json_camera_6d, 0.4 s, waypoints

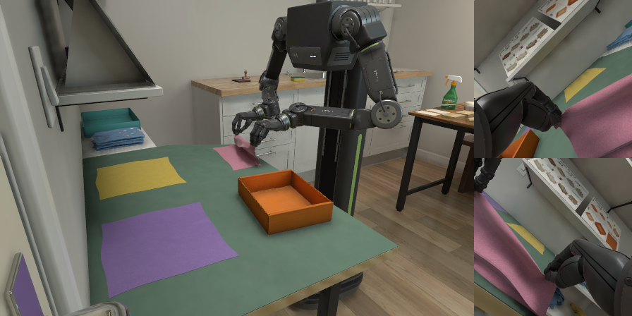R -2 -110 1275, -51 86 6, -74 -40 -55, 0, tips 12 34 104, 18 38 104, 5 42 105, -11 38 102, -23 40 92. L 58 -55 1078, -52 85 7, 74 41 53, 0, tips 12 -33 104, 18 -39 105, 5 -41 105, -11 -38 103, -23 -40 91. Base. Camera 435, -1 -93 -37
{"right": {"position": [-0.002, -0.110, 1.275], "rotation": [0.443, 0.327, -0.835, -0.735, -0.401, -0.547], "gripper": 0.000, "thumb": [0.012, 0.034, 0.104], "index": [0.018, 0.038, 0.104], "middle": [0.005, 0.042, 0.105], "ring": [-0.011, 0.038, 0.102], "little": [-0.023, 0.040, 0.092]}, "left": {"position": [0.058, -0.055, 1.078], "rotation": [-0.420, -0.327, 0.847, 0.743, 0.412, 0.527], "gripper": 0.000, "thumb": [0.012, -0.033, 0.104], "index": [0.018, -0.039, 0.105], "middle": [0.005, -0.041, 0.105], "ring": [-0.011, -0.038, 0.103], "little": [-0.023, -0.040, 0.091]}, "base": [0.000, 0.000, 0.000]}

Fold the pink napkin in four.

{"right": {"position": [-0.020, -0.099, 1.271], "rotation": [0.443, 0.324, -0.836, -0.705, -0.450, -0.548], "gripper": 0.000, "thumb": [0.017, 0.064, 0.087], "index": [0.015, 0.023, 0.096], "middle": [0.004, 0.031, 0.100], "ring": [-0.011, 0.039, 0.102], "little": [-0.023, 0.040, 0.092]}, "left": {"position": [0.030, -0.031, 1.074], "rotation": [-0.420, -0.329, 0.846, 0.713, 0.457, 0.532], "gripper": 0.000, "thumb": [0.017, -0.063, 0.088], "index": [0.015, -0.022, 0.095], "middle": [0.004, -0.033, 0.100], "ring": [-0.011, -0.038, 0.103], "little": [-0.023, -0.040, 0.091]}, "base": [0.000, 0.000, 0.000]}
